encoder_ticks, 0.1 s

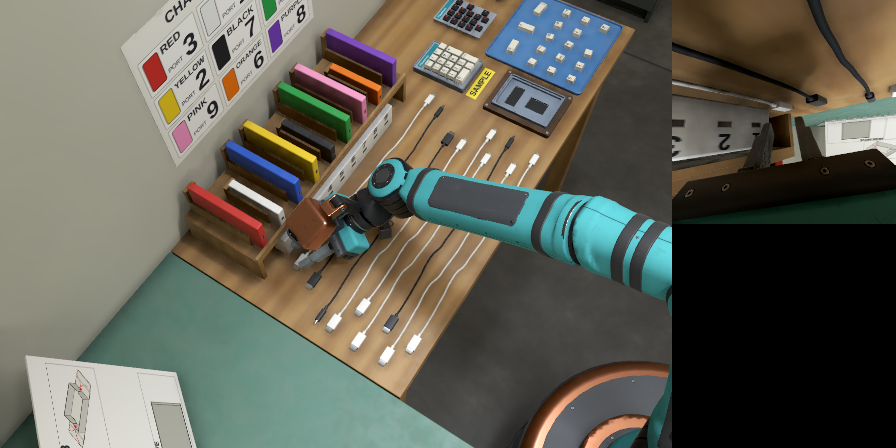R joints 9 9 114 71 47 -112, 800 37 37, 55 62 -56, -79 61 -10, 30. Camera 380 472 1199, 30 -39 -87, -86 -51 -6
2153,2146,3342,2860,2586,773,30

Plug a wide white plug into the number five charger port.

2150,2157,3348,2877,2577,751,30
